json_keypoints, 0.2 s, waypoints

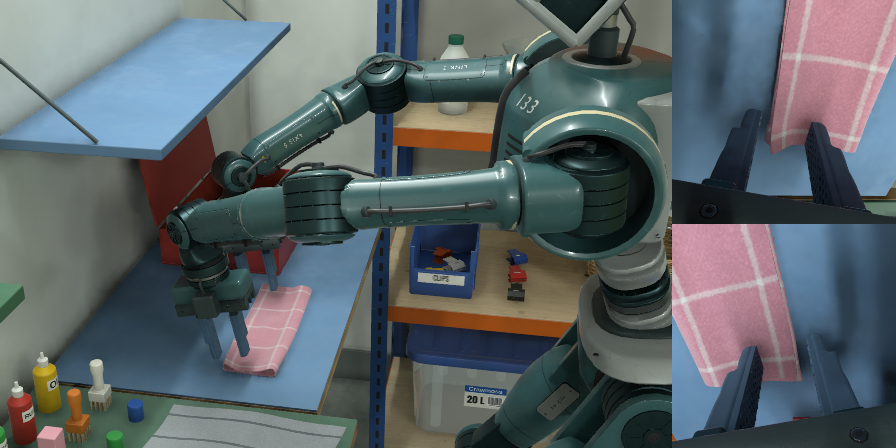R 541 -104 24, -18 0 -98, 98 1 -18, 34. L 532 114 30, -21 0 -98, -98 -1 21, 34. Base. Camera 151 1265 799, 17 -89 -42, -98 -19 0
{"right": {"points": [563.5, -103.5, 142.0, 514.9, -103.9, 29.0, 567.7, -103.4, 19.1]}, "left": {"points": [557.5, 113.4, 147.5, 505.7, 113.4, 35.9, 558.5, 113.8, 24.5]}, "base": [0.0, 0.0, 0.000]}

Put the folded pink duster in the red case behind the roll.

{"right": {"points": [562.8, -104.3, 132.9, 514.4, -104.5, 19.8, 567.3, -104.0, 10.0]}, "left": {"points": [557.1, 113.3, 136.4, 505.3, 113.3, 24.8, 558.1, 113.6, 13.4]}, "base": [-0.6, 0.0, 0.001]}
